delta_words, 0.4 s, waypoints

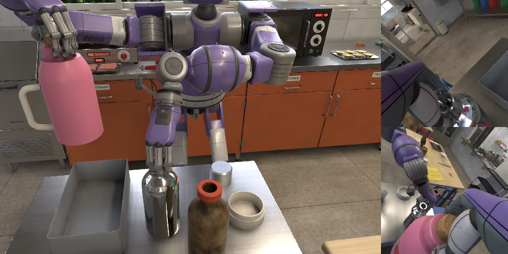R -283 151 596, 0 100 0, 84 0 -54, 54, tips 15 13 124, 21 83 125, 3 82 126, -13 75 122. L -75 405 521, -1 100 0, 13 0 99, 34, tips 15 -22 124, 21 -71 125, 4 -70 125, -13 -63 121. Base. Camera 633, 0 50 86, 100 0 0

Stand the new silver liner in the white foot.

R up 1 close 15t504545485i499470493m500482496r500500500 L right 42 up 44 away 8 tipaway 0 close 15t503471491i499521494m500510497r500500500 B500500500
